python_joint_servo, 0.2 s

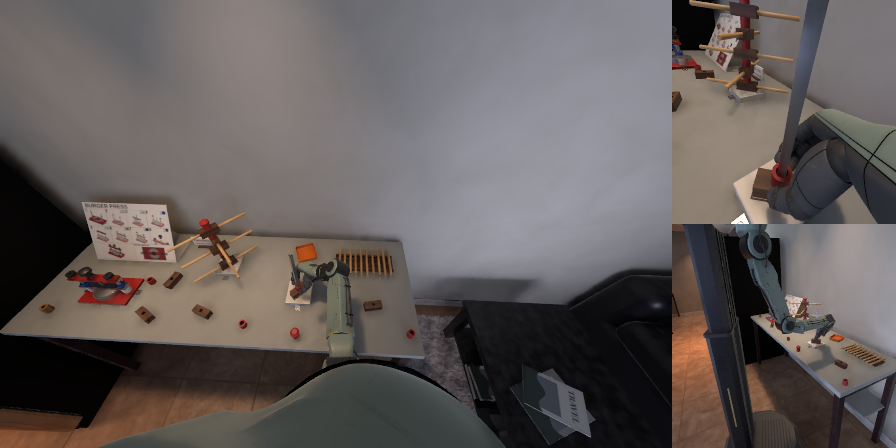R joints -25 14 74 42 -68 -29, 490 372 77, -36 28 -89, 59 81 1, 33, tips 19 29 148, 30 82 150, 8 82 150, -14 51 69. Torso joints 766. Base. Head 23 46. Camera 104 31 968, 64 27 -72, 39 -92 0
arm.servo_j([-0.428, 0.253, 1.295, 0.727, -1.193, -0.509])
arm.gripper.move(0.033)
arm.move_thumb(0.019, 0.029, 0.148)
arm.move_index(0.030, 0.082, 0.150)
arm.move_middle(0.008, 0.082, 0.150)
arm.move_ring(-0.014, 0.051, 0.069)
torso.move(0.766)
base.move(0.000, 0.000, 0.000)
head.move(0.401, 0.800)

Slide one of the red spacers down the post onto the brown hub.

arm.servo_j([-0.427, 0.252, 1.298, 0.726, -1.194, -0.508])
arm.gripper.move(0.041)
arm.move_thumb(0.019, 0.026, 0.148)
arm.move_index(0.030, 0.085, 0.150)
arm.move_middle(0.008, 0.086, 0.150)
arm.move_ring(-0.014, 0.050, 0.075)
